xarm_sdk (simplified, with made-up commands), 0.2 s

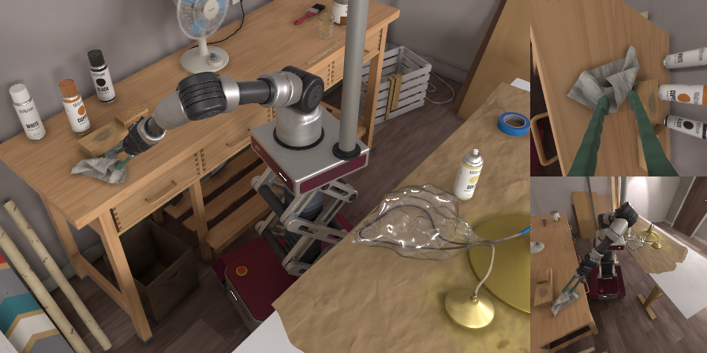R 588 -283 908, 32 -63 -71, 31 -64 71, 36. Camera 789 1157 2111, -34 -64 -69, -87 50 -3
arm.set_servo_cartesian([588.0, -283.1, 908.5, 135.1, -0.5, 26.2])
arm.set_gripper_position(323)

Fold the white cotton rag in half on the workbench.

arm.set_servo_cartesian([590.1, -287.3, 905.7, 135.1, -0.5, 26.2])
